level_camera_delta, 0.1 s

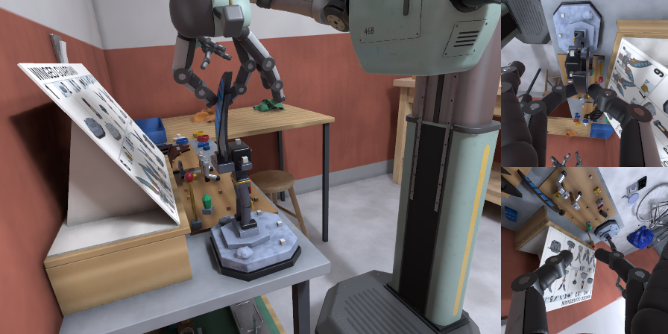R -167 21 981, 11 81 -58, 96 -25 -16, 27, tips 0 -24 145, 23 100 132, 0 21 147, -23 100 132. L -47 49 431, -4 94 35, -97 5 -25, 8, tips 0 14 142, 23 -78 144, 0 -12 145, -23 -78 145. Base. Camera 345, -3 34 94, 100 8 0

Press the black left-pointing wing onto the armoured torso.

R492518498502517478473t500510497i500501498m500487495r500501498 L500498500500500500527t500515502i500484491m500486501r500485492 B500500500
